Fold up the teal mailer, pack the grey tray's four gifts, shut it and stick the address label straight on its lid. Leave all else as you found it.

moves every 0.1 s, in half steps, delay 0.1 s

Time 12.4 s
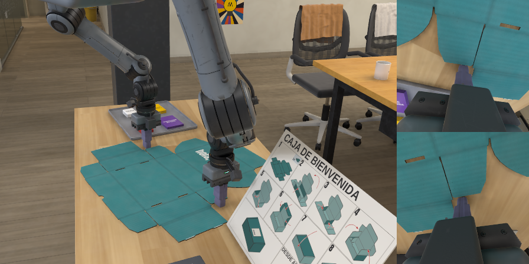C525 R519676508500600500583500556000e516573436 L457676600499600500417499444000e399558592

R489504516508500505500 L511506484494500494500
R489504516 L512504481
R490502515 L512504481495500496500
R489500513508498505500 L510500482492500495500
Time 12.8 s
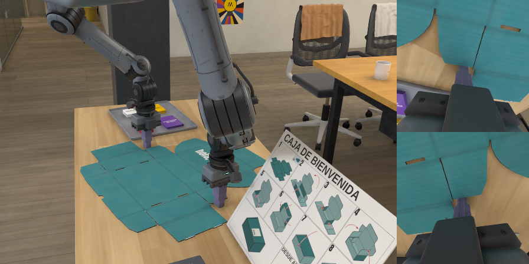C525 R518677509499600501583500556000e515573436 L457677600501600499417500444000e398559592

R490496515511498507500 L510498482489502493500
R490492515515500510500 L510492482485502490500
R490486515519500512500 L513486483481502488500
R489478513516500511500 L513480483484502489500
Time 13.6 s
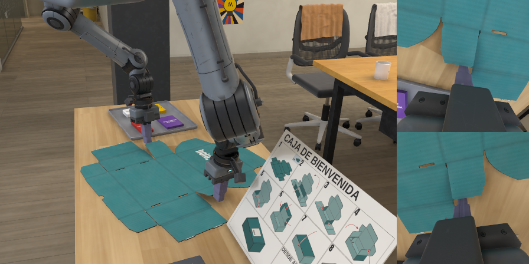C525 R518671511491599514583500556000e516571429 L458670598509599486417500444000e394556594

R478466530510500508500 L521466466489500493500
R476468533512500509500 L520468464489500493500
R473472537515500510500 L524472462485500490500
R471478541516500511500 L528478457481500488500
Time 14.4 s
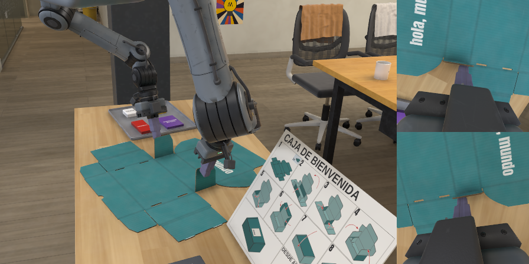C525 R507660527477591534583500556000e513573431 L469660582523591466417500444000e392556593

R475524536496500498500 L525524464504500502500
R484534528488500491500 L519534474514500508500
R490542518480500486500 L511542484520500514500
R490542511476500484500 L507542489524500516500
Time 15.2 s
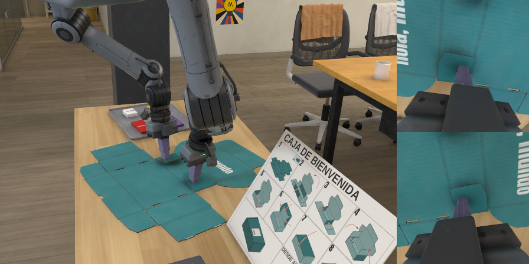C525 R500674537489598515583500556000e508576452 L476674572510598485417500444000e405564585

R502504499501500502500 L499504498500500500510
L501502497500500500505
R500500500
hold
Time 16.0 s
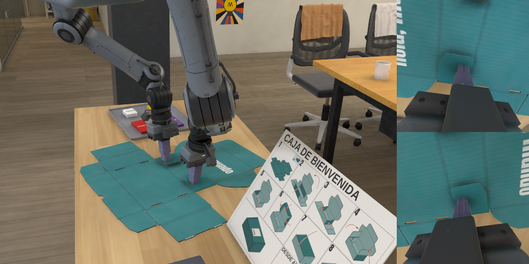C525 R500674537489598514583501556000e508575453 L476674571510598486417500444000e405564584

R494438506494500494500 L504438495505500504500
R498418504494500494500 L502418499507500503500
R500412496492500495500 L493412504508500505500
R496416474492500495500 L476416507506500506500
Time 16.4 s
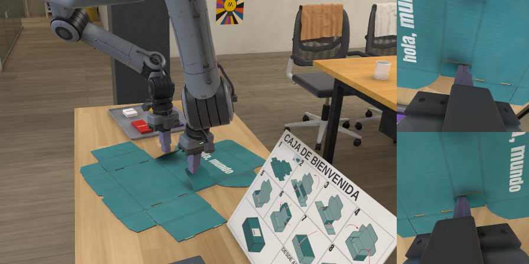C525 R499663538493599511583500556000e506576450 L476663571508599489417500444000e402562587

R491428454492500495500 L455428511506500506500
R477462427493500497500 L425460504505500504500
R463492412495500499500 L403492498504500502500
R457506402496500498500 L395506496502500503500
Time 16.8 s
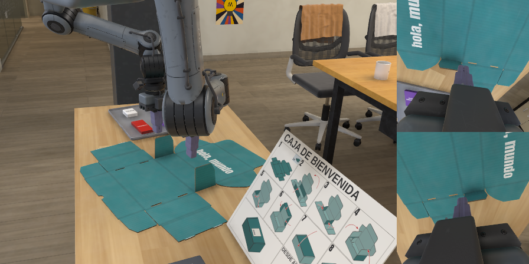C525 R497648528496600507583499556000e497577441 L467648573504600494417500444000e393558592

R458506404496500498500 L397506497502500503500
R461506405496500498500 L400504498504500502500
R457506407496500498500 L396504498504500502500
R457506407496500498500 L396506498
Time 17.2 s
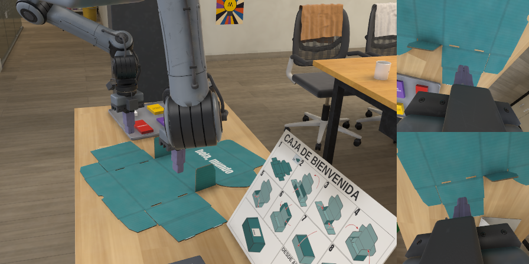C525 R488649507498600504583499556000e501573422 L444649572502600496417500444000e374550593

R458508408496500498500 L398506499503500501500
R459512410496500498500 L398510499504500502500
R461520413497500499500 L405520497504500502500
R472548435497500499500 L432548497
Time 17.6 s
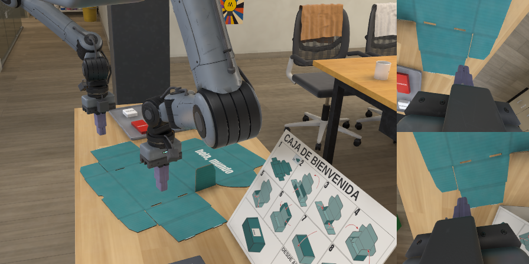C525 R478651486500600501583499556000e516564411 L421650571501600499417500444000e359537594

R483580461 L461578498
R492596486 L485594498
R495592499 L496592498
R498556501 L502556499
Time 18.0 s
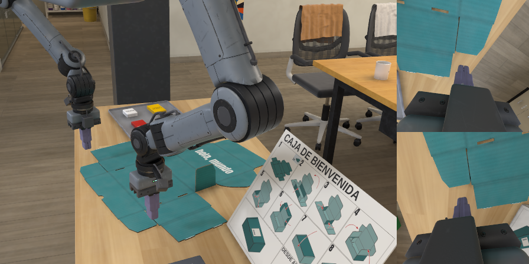C525 R474666476501600500583499556000e521564415 L410666571500600500417500444000e358541590

R501516502 L503516501501500502500
hold
L500500500
R499500498 L499502498
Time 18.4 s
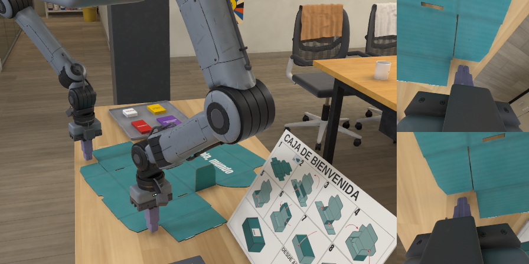C525 R474673477501600500583500556000e519566418 L410673570500600500417500444000e360546587

R498508501 L499508498
R498514501 L498514497
R497516502 L498516497
R496514505500498500500 L499514494
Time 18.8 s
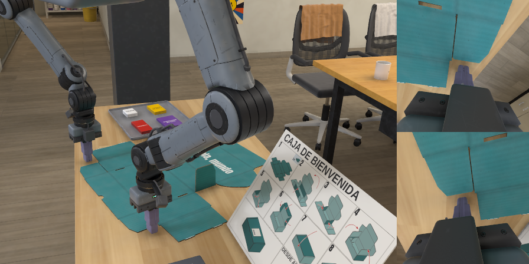C525 R474675477500600500583500556000e519567419 L410675570500600500417500444000e361547587

R489510513496498498500 L505508485503498501500
R486504523495500496500 L513504478507498503500
R482506525 L510504482
R488504519 L511502484
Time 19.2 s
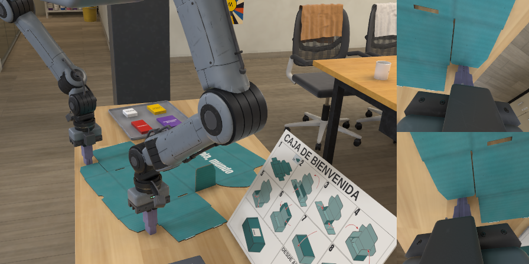C525 R473676478503600497582499557000e516569422 L411676568498600503418500443000e362549585

R488500519 L511498484
R489496516 L510494485
R495494508508500505500 L502492496492502495500
R502496499510500508500 L496496505489502493500
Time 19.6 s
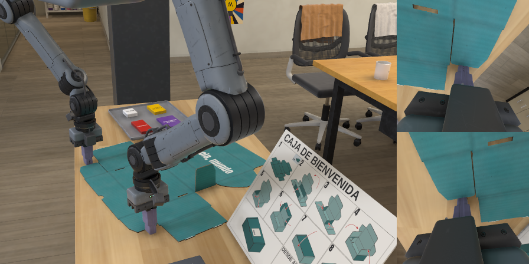C525 R473676478504600495582499557000e516569422 L411676568497600505418500443000e362549585

R504504495 L498504504
R501510497504500502500 L499510503
R494508509504500502500 L506508491496500498500
R489506516507500503500 L510504485493500497500
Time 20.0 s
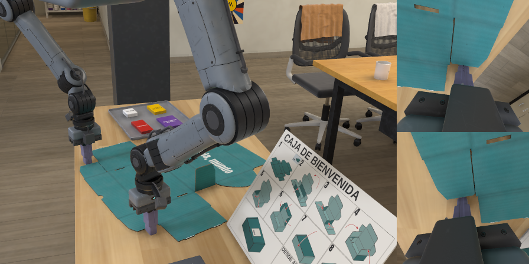C525 R473677478500600500582500557000e517568420 L410677569500600500417500444000e361548585

R487506517 L511504484495500496500
R486504520506502506500 L510502485495500496500
R486502520509502506500 L508500486492500495500
R486498520512500509500 L508496486489500493500
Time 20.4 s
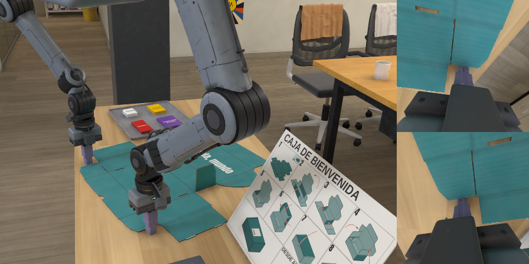C525 R473677478500600500582500557000e517568420 L411677568501600499418500443000e361548585

R486494520516500511500 L508492486485500490500
R486488520520500514500 L509486488483500487500
R488478519519500512500e522484486 L510480485484502489500
R490470518515500510500 L510474482486502492500
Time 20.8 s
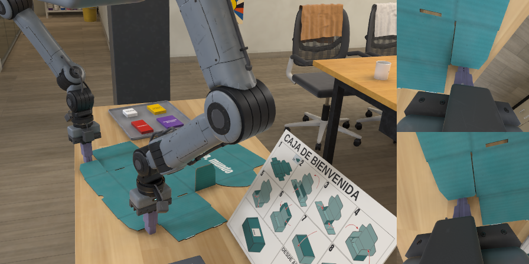C525 R472676478495600508582500557000e520566418 L411675568506599492418500443000e360546587

R486466520512500509500 L514470480489500493500
R484466524511502507500 L516468476489500493500
R481464530511502507500 L519466470489500493500
R478464532511500507500 L523466465490500492500
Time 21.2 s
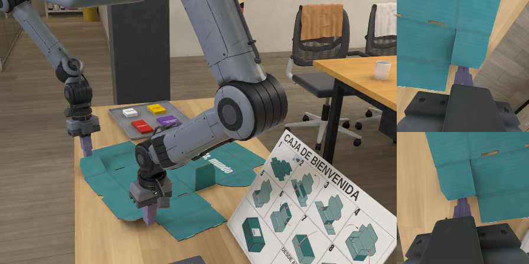C525 R471669480490598515582500557000e523563415 L412669566510598484418499443000e358541589

R477466535512500509500 L523468465488500491500
R473470537513500511500 L525470464485500490500
R472478543516500511500 L529478459484500489500
R469488545519500512500 L529486455481500488500e507506500
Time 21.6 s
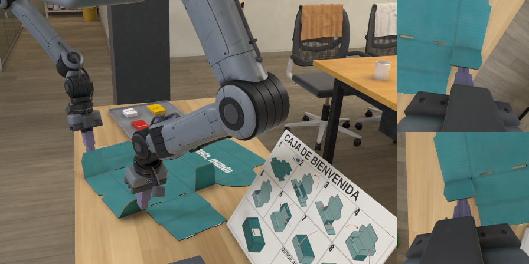C525 R466662488484596524583500556000e524563414 L417661558517596475418500443000e356539590

R467496546519500512500 L532496452481500488500
R470504547515500510500 L533504454487500489500
R472514543505500504500 L530516456495500496500
R475524536496500498500 L524526462504500502500
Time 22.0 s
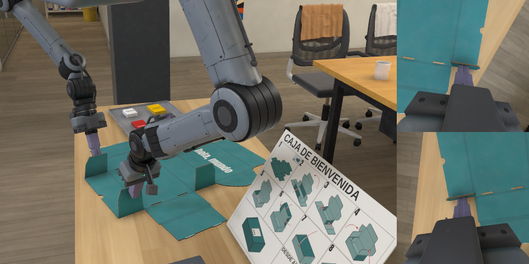C525 R459660498476590536583499556000e521565417 L424660548525590464418500443000e358542589

R482536528488500491500 L518534475512500509500
R489544516480500486500e468528555 L511542484520500514500
R493540511476500484500 L508540490524500516500
R495534508473500483500 L506534491525500518500
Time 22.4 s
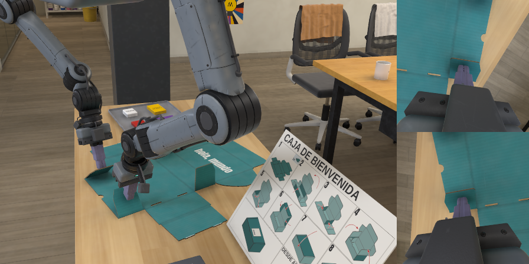C525 R454668504481594529583500557000e514571427 L429667542519594471418500443000e362551583

R496528505479500485500 L503528493522500513500
R496522505487500489500 L501522495515500510500
R499516503492500495500 L500518496509500506500
R498514501495500499500 L503514498505500504500
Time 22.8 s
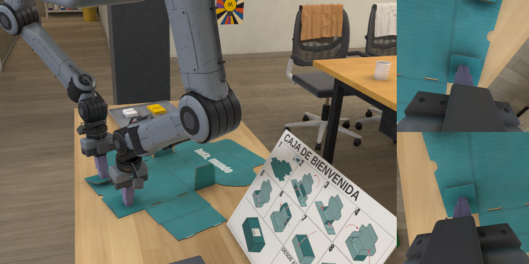C525 R453674506491599514582499557000e507575436 L429674540509599486418500443000e367557578

R500516500497500499500 L502514499
R500518500 L502516499
L502518499
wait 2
R498494504 L504486495
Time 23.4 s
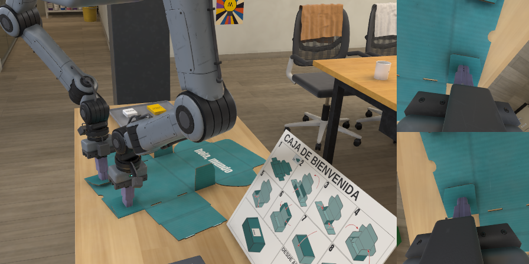C525 R453675506492599511582500557000e505575437 L429674540507599488417499443000e368558577

R496470505 L506452494
R495448508 L505422497502500499500
R498442504 L499412505503500501500
R502434499499500498500 L493410516505500504500
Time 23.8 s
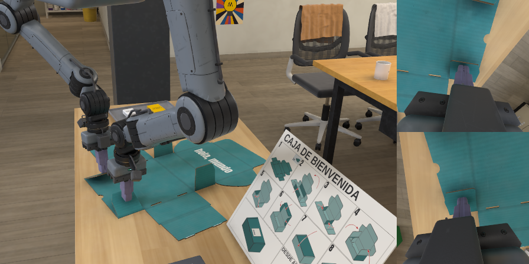C525 R453669507492599511582500557000e506575435 L430665540507599489418500443000e365555580

R504426495495500496500 L490414534508500505500
R512428500493500497500 L487446564505502504500
R521434511495500496500 L486480593504502502500
R537458529 L487498606504500502500
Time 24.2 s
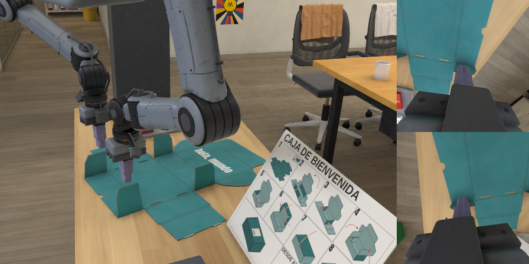C525 R454653507494599509582500557000e506574430 L428648547505600493417500444000e360547586

R549480550 L486504607502500503500
R553492557 L487506606502500503500
R553498557 L487506606504500502500
R552508555 L486506604504500502500
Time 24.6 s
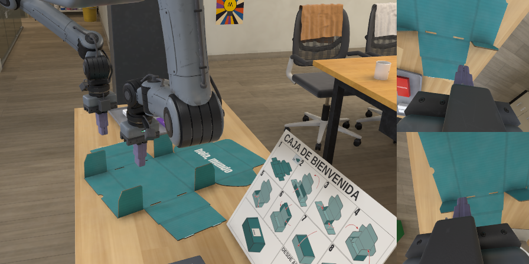C525 R464646516495600508582500557000e499575430 L425649571503600495417500444000e360539593

R547520554 L485506603504500502500
R532544537 L487508606504500502500
R519566519 L488518599504500502500
R508576505 L493548572504500502500
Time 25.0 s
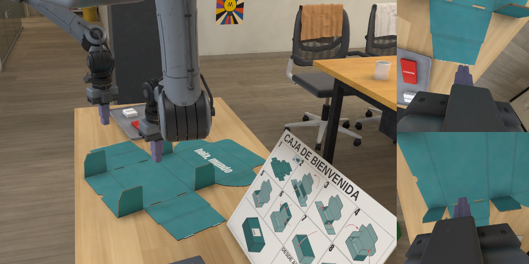C525 R473652527495600507582500557000e496577438 L422650594501600498417500444000e361535597

R503576501500500500500 L496580540
R501578497 L500598512
R499574498 L501596502
R502544499 L501558497
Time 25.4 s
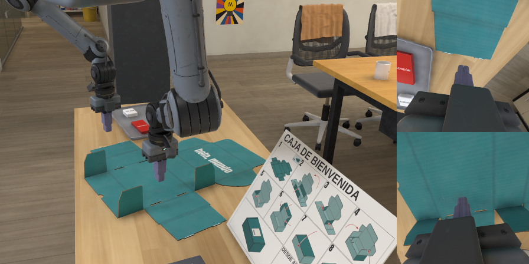C525 R474669528495600507582500557000e500577446 L421666605500600499417499444000e367543595

L499518498
R498500501
hold
hold
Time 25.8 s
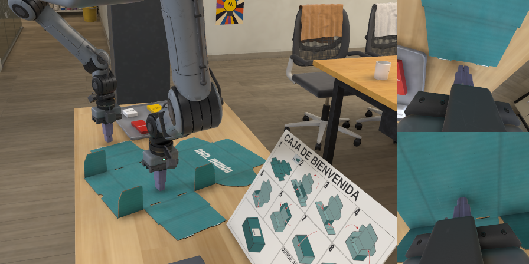C525 R474675528495600507582500557000e500577448 L421673605500600500417500444000e371548593

hold
R498504501 L501504502
R498508504 L499510503
R499510505 L499512503
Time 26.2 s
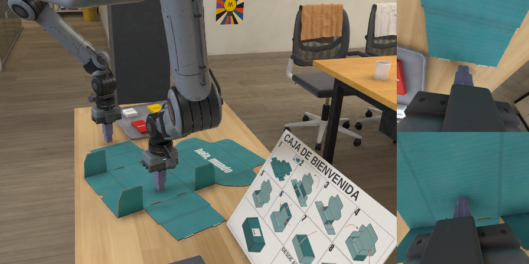C525 R474675528495600507582500557000e500577448 L421673605500600500417500444000e371548593

R499510505 L499512503
R499512505 L499510503
R497516507 L498510504
R497518507 L505506492504498502500
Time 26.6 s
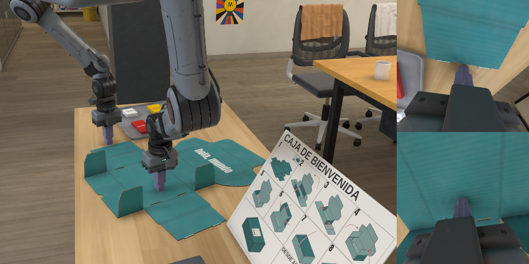C525 R474676528496600507582500557000e500577450 L421676605500600500417499444000e372550592

R497520507 L513502483507498503500
L514504480504500502500
L512502481
L512498481
